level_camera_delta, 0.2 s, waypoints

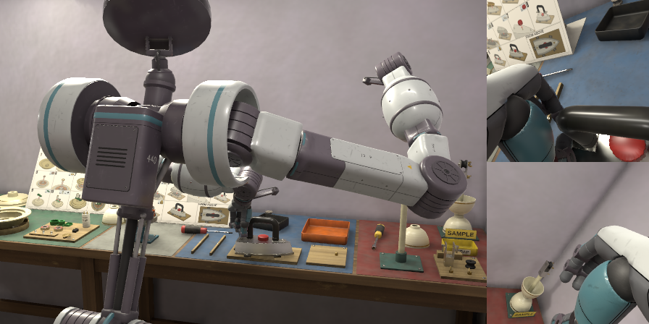R 562 193 1660, 28 93 25, 68 -37 64, 46, tips 22 25 153, 34 91 155, 9 91 154. L -9 615 1723, 0 100 0, 38 0 -93, 0, tips 21 -45 134, 27 -67 136, 9 -54 85. Base. Camera 677, 0 20 98, 100 0 0

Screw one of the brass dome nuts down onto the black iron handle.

R500500500500500500499t500500500i500500499m500500500 L502501504500541500500t509469479i507527478m500500496 B500500500
